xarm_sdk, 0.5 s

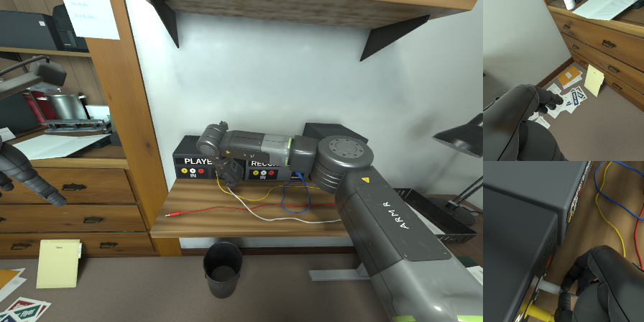R 642 -157 30, 50 21 -84, -27 -89 -38, 0, tips 16 38 105, 19 53 107, 7 45 63, -10 42 56, -22 41 51. L 463 228 206, 16 -9 -98, -50 -86 0, 96, tips 15 12 123, 21 -106 124, 4 -106 125, -13 -107 122, -28 -104 102. Base. Head -20 22. Camera 157 -27 408, 80 -32 -51, -34 -94 6
right.set_servo_cartesian([642.0, -157.2, 30.1, -155.8, -22.5, -26.8])
right.set_gripper_position(0)
right.move_thumb(15.8, 38.3, 105.4)
right.move_index(19.0, 53.2, 107.3)
right.move_middle(6.7, 45.1, 62.9)
right.move_ring(-9.7, 42.2, 56.0)
right.move_little(-21.8, 41.5, 50.6)
left.set_servo_cartesian([462.9, 228.2, 205.8, 179.9, -10.4, -30.1])
left.set_gripper_position(850)
left.move_thumb(15.1, 12.0, 123.1)
left.move_index(21.1, -105.7, 124.2)
left.move_middle(4.0, -106.2, 125.3)
left.move_ring(-12.5, -106.9, 121.6)
left.move_little(-28.1, -104.4, 102.2)
base.move(0.0, 0.0, 0.0)
head.move(-19.8, 21.9)

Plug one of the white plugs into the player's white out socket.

right.set_servo_cartesian([647.0, -161.3, 29.4, -155.8, -22.8, -26.9])
right.set_gripper_position(43)
right.move_thumb(18.0, 31.8, 107.0)
right.move_index(18.1, 61.8, 107.7)
right.move_middle(6.8, 43.3, 69.8)
right.move_ring(-9.9, 40.7, 63.7)
right.move_little(-21.1, 39.2, 58.8)
left.set_servo_cartesian([467.0, 226.7, 204.3, 179.9, -10.1, -30.1])
base.move(0.5, -0.2, 0.0)
